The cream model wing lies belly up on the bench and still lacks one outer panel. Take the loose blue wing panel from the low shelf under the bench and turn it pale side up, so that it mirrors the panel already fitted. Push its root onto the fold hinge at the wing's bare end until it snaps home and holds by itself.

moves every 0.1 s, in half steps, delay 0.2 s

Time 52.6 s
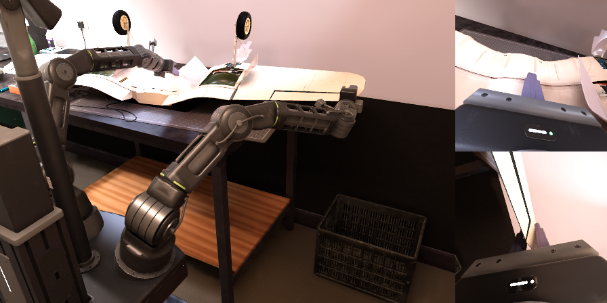C529 R602623578539499592499400499020e497608490 L442628670537550578590500457000e366588550

R508502497
L500564500
R506502497
hold
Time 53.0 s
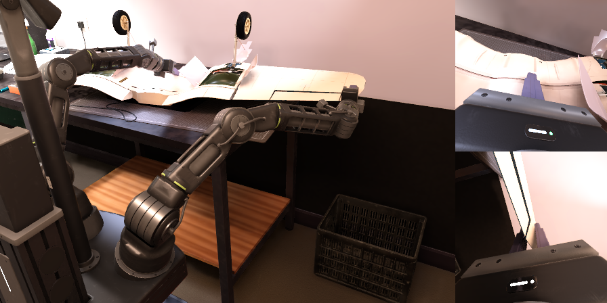C529 R603623578536499593499400499020e499609490 L442628670537550578590500457000e366588550

hold
R500502502500500502500 L502564500
R500502502
R498500504 L500564500
hold
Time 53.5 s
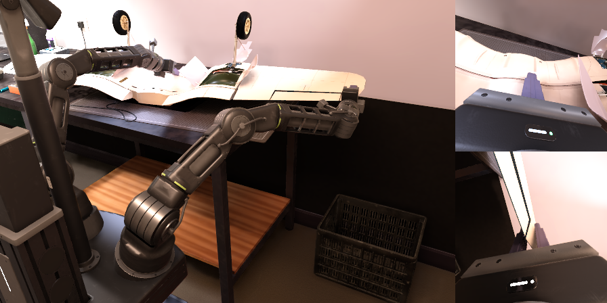C529 R603623578536499593499400499020e499609490 L442628670537550578590500457000e366588550

R500500502500500502500
L502564500
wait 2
R500502502500500500540
R500502504500500500540 L500564500
R498502504500500502540
R498502504500500502538
hold
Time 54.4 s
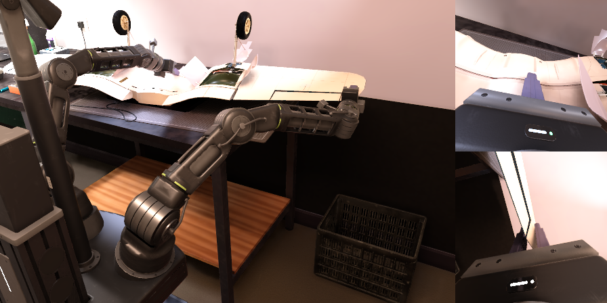C529 R603623578536498593498400499028e499609490 L442628670537550578590500457000e366588550

hold
hold
hold
R498502502
